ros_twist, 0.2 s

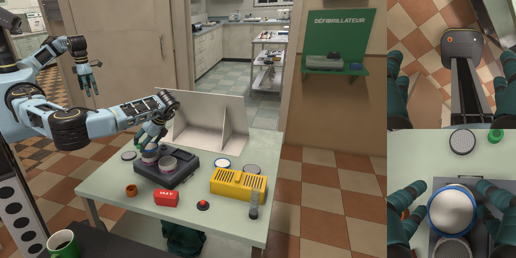R 401 -361 139, -23 50 -83, 93 36 -4, 58, tips 18 -37 131, 19 37 131, -19 40 131, -19 -40 131. L 332 107 248, 0 0 -100, 0 -100 0, 112, tips 19 66 131, 19 -66 131, -19 -66 131, -19 66 131. Base. Camera 91 -1162 632, 49 73 -47, 82 -58 -5

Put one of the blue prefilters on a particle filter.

right_twist: {linear: {x: -0.001, y: 0.002, z: -0.010}, angular: {x: 0.01, y: -0.02, z: 0.05}}
right_gripper: {position: 0.058}
right_thumb: {thumb_x: 0.000, thumb_y: 0.000, thumb_z: 0.000}
right_index: {index_x: 0.000, index_y: 0.000, index_z: 0.000}
right_middle: {middle_x: 0.000, middle_y: -0.006, middle_z: -0.001}
right_ring: {ring_x: 0.000, ring_y: 0.005, ring_z: -0.005}
left_twist: {linear: {x: 0.000, y: 0.000, z: 0.000}, angular: {x: 0.00, y: 0.00, z: 0.00}}
left_gripper: {position: 0.112}
left_thumb: {thumb_x: 0.000, thumb_y: 0.000, thumb_z: 0.000}
left_index: {index_x: 0.000, index_y: 0.000, index_z: 0.000}
left_middle: {middle_x: 0.000, middle_y: 0.000, middle_z: 0.000}
left_ring: {ring_x: 0.000, ring_y: 0.000, ring_z: 0.000}
cmd_vel: {linear: {x: 0.000, y: 0.000}, angular: {z: 0.00}}
